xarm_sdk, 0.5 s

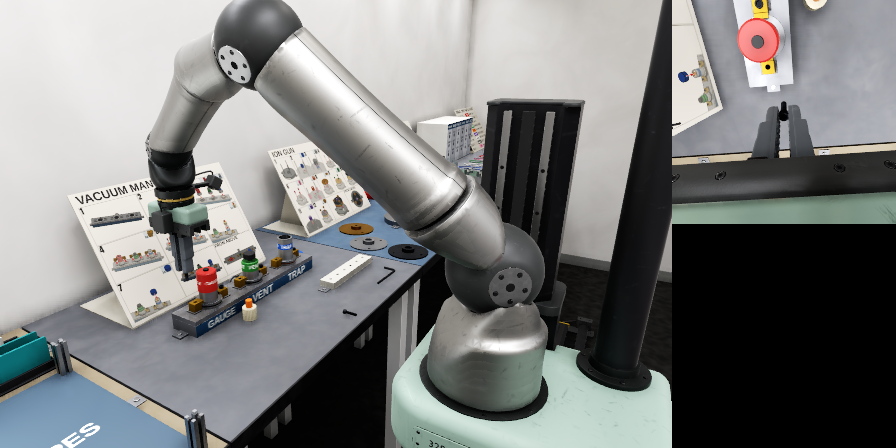R 63 -555 154, 0 0 -100, 0 100 0, 8. Base. Camera 582 109 494, -81 -50 -31, -53 85 -1
arm.set_servo_cartesian([63.2, -554.9, 153.7, 179.9, 0.0, 179.9])
arm.set_gripper_position(65)
base.move(0.0, 0.0, 0.0)

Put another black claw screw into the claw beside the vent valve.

arm.set_servo_cartesian([-62.4, -570.7, 162.7, 179.8, 0.1, 179.8])
arm.set_gripper_position(3)
